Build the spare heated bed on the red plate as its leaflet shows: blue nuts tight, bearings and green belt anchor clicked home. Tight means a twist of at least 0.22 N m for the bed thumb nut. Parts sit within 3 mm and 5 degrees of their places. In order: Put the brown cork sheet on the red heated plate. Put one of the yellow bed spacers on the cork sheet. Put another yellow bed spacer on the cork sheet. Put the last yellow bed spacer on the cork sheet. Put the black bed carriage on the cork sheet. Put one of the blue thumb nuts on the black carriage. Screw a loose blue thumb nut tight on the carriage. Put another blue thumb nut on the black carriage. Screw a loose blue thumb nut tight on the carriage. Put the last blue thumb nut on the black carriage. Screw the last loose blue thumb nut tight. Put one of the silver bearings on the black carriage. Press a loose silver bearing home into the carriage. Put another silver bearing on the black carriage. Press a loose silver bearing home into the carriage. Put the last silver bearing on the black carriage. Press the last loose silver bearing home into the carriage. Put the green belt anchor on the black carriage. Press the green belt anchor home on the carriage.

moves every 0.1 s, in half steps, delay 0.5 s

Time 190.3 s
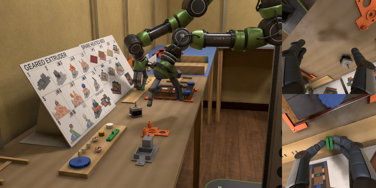C516 R499605644500600500451500413017t500483645i512516647m488517646e565508644 L521592543500600500413500450121t500570646i512431647m488431647e623530549

Rt500512495i500490496m500491497
Rt500512495i500489496m500490497
hold
hold
hold
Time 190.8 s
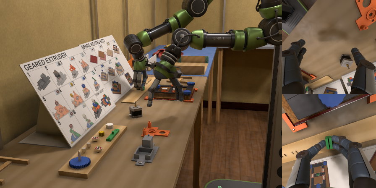C516 R499605644500600500451500413013t500485645i512514647m488515646e565508644 L521593543500600500413500450121t500570646i512431647m488431647e623530549

hold
R504498502
hold
hold
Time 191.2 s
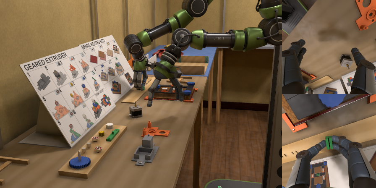C516 R499605644500600500451500413011t500486645i512514647m488515646e565508644 L521593543500600500413500450121t500570646i512431647m488431647e623530549

hold
R502480502
R504460500
R510440498500496500500
R520432494500490500500
R526444491500474500500
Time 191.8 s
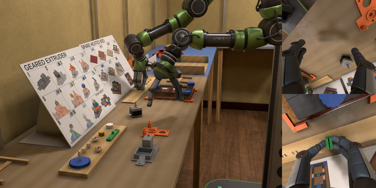C516 R499605644500600500451500413011t500486645i512514647m488515646e565508644 L521593543500600500413500450121t500570646i512431647m488431647e623530549

R532462485500458500500
R542480481498440498500
R553490475498428498500
R561496471498418498500
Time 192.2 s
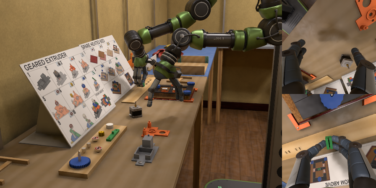C516 R499600644500600500452500412011t500486645i512514647m488515646e569512644 L521593543500600500413500450121t500570646i512431647m488431647e623530549

R565498469500414498500
R567500470500412498500
R565500469498410498500
R565500469498410500500
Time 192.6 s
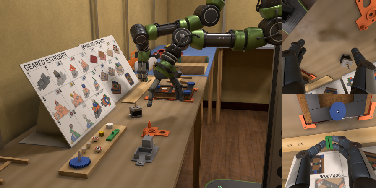C516 R504594641500600499473499404011t500486645i512514647m488515646e580519645 L521593543500600500413500450121t500570646i512431647m488431647e623530549

R565500467496410500500
R567502468496410500500
R567502468496412498500
R565500469496414500500
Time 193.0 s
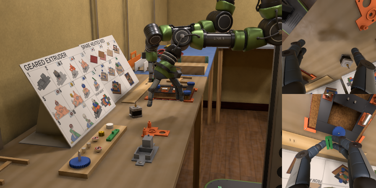C516 R514593636502600499518499402011t500486645i512514647m488515646e595527646 L521592543500600500413500450121t500570646i512431647m488431647e623530549

R561500471496420500500
R553500475496430500500
R542500479496440500500
R532500483498454500500
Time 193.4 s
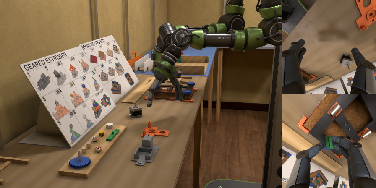C516 R523594631503600499562497422011t500486645i512514647m488515646e611531650 L521593543500600500413500450121t500570646i512431647m488431647e623530549

R526500489498466500500
R516500492498478500500
hold
Rt500511496m500490496
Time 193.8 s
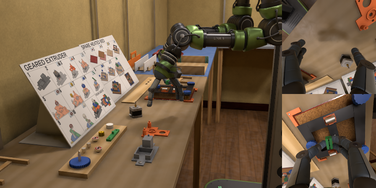C516 R532594627504600499589495454011t500486645i512514647m488515646e623533654 L521592543500600500413500450121t500570646i512431647m488431647e623530549

hold
hold
hold
hold
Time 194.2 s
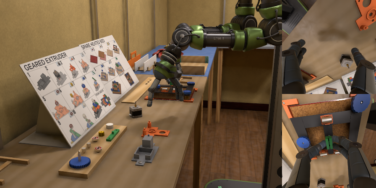C516 R536594625505600498596495472011t500486645i512514647m488515646e628533657 L521592543500600500413500450121t500570646i512431647m488431647e623530549

R504500500500502500500
R504504500502504500500
R504510500
R504512500
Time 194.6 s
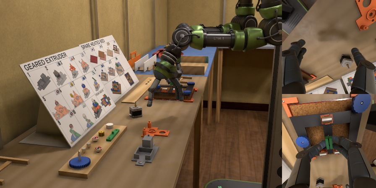C516 R536594625505600498596495473011t500486645i512514647m488514646e629533657 L521592543500600500413500450121t500570646i512431647m488431647e623530549

R502514500500502500500
R502514500
R502514500
R502514500
R502514500
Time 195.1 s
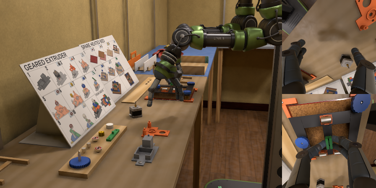C516 R536595625505600499596495471011t500486645i512514647m488514646e629533657 L521592543500600500413500450121t500570646i512431647m488431647e623530549

R502514500
R502512500
hold
hold
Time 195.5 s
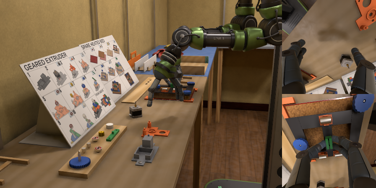C516 R537598625505600499595495471011t500486645i512514647m488514646e628533657 L521592543500600500413500450121t500570646i512431647m488431647e623530549

hold
R502500500
hold
hold
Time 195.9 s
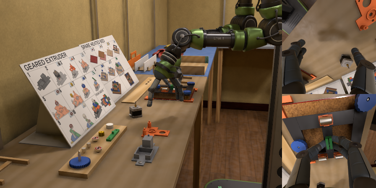C516 R536600625505600499595495471011t500486645i512514647m488514646e628533657 L521592543500600500413500450121t500570646i512431647m488431647e623530549

hold
R502500500
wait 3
Rt500510496i500490496
Rt500505498i500495498m500495498
Rt500499500i500501500m500501500
Rt500498500i500502500m500502500
Rt500497500i500503500m500503500
Rt500497500i500504500m500504500
Rt500495500i500505500m500505500
Rm500503500
Ri500503500m500502500
hold
hold
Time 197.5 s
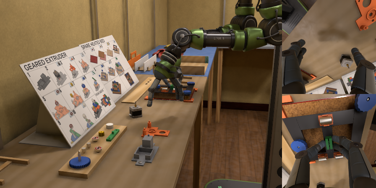C516 R536600625505600499595495471015t500483645i512516647m488516646e628533657 L521592543500600500413500450121t500570646i512431647m488431647e623530549

R502490500
R502480500
R506468500
R510462498500500498500
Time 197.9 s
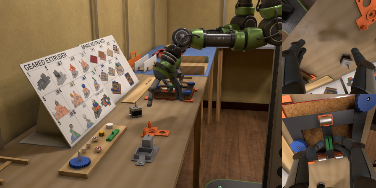C516 R536600625505600499595495471025t500479645i512521647m488520646e628533657 L521592543500600500413500450121t500570646i512431647m488431647e623530549

R520468494498500494500
R530482491496500488500
R530498491496500488500
R522512493
R512520496
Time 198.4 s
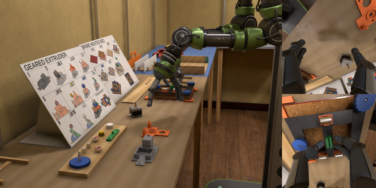C516 R537597624505600499595495471025t500478645i512521647m488521646e628533657 L521592543500600500413500450121t500570646i512431647m488431647e623530549

R508526500
R506530500500500498500t500499501
R508536500
R508538500t500497502
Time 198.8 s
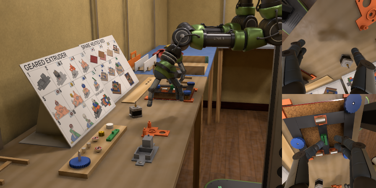C516 R540594623509600497595490471025t500478645i512521647m488521646e629533657 L521592543500600500413500450121t500570646i512431647m488431647e623530549

Rt500495503
R512534498t500494504
Rt500492505
Rt500490505
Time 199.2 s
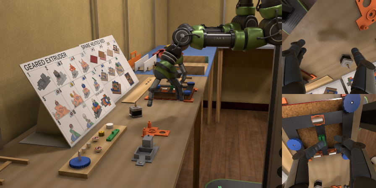C516 R541595623510599497595490471023t500480644i512521647m488521646e629533657 L522592543500600500413500450121t500570646i512431647m488431647e623530549

Rt500489506
Rt500488506
R514522498t500487506
R514504498t500485506i500501500m500501500
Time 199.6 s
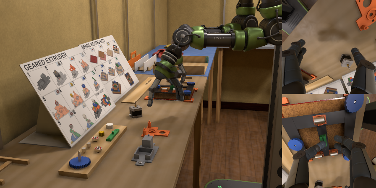C516 R540596623508600498595492471021t500483642i512521647m488521646e629533657 L522592543500600500413500450121t500570646i512431647m488431647e623530549

R518484516498504492500t500475505i500509500m500510500
R523464545500512496500t500465502i500518500m500518500
R530452587504524500500t500460498i500520500m500520500
R537444623504536506500t500482497
R549446647506544508500t500503498m500508500
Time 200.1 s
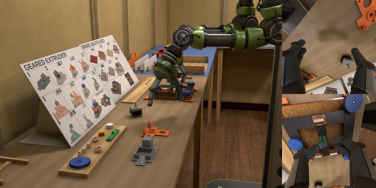C516 R540596623508600498595492470023t500481644i512521647m488521646e629533657 L522592543499600500413500450121t500570646i512431647m488431647e623530549

R554450657506546510500t500512500
R554454655508546510500t500510500
R551456649508544508500t500506500
R543462627506540508500
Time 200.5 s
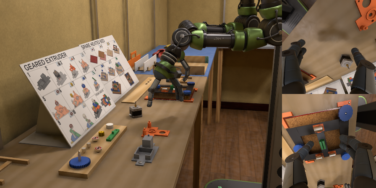C516 R544591630509600497593490464076t500445647i512538647m488538647e633533659 L521593543500600500413500450121t500570646i512431647m488431647e623530549

R534470601506532506500
R524480569504520504500
hold
hold
